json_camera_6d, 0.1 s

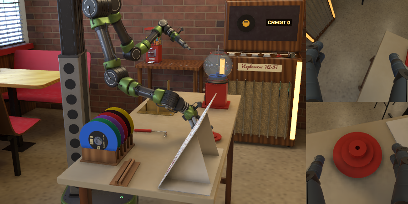R 260 140 1802, 65 74 -19, -46 19 -87, 126, tips 0 -74 145, 12 73 147, -12 73 147. L 248 -401 2670, 75 61 27, 11 28 -95, 126, tips 0 74 145, 12 -72 147, -12 -72 147. Base. Camera 690, -2 -96 -28
{"right": {"position": [0.260, 0.140, 1.802], "rotation": [0.606, -0.647, -0.463, -0.462, 0.188, -0.867], "gripper": 0.126, "thumb": [0.000, -0.074, 0.145], "index": [0.012, 0.073, 0.147], "middle": [-0.012, 0.073, 0.147]}, "left": {"position": [0.248, -0.401, 2.670], "rotation": [0.653, -0.744, -0.140, 0.112, 0.278, -0.954], "gripper": 0.126, "thumb": [0.000, 0.074, 0.145], "index": [0.012, -0.072, 0.147], "middle": [-0.012, -0.072, 0.147]}, "base": [0.000, 0.000, 0.000]}

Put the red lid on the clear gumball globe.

{"right": {"position": [0.276, 0.160, 1.797], "rotation": [0.607, -0.647, -0.462, -0.462, 0.187, -0.867], "gripper": 0.126, "thumb": [0.000, -0.074, 0.145], "index": [0.012, 0.073, 0.147], "middle": [-0.012, 0.073, 0.146]}, "left": {"position": [0.248, -0.402, 2.670], "rotation": [0.653, -0.744, -0.140, 0.112, 0.278, -0.954], "gripper": 0.126, "thumb": [0.000, 0.073, 0.145], "index": [0.012, -0.072, 0.147], "middle": [-0.012, -0.072, 0.147]}, "base": [0.000, 0.000, 0.000]}
